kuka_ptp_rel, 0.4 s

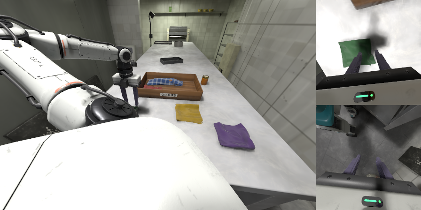R joints 113 70 -92 131 108 -99 -28, 320 -275 129, 0 0 -100, 100 0 0, 61. L joints 60 142 -76 115 109 -75 35, 103 596 78, 0 1 -100, 88 -47 0, 51. Torso joints 402. Base. Head 72 38. Camera 97 82 444, 24 75 -62, 95 -31 0

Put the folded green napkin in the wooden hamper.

L: PTP_REL {A1 -0.03, A2 0.65, A3 -1.06, A4 0.96, A5 -0.15, A6 0.89, A7 2.33}
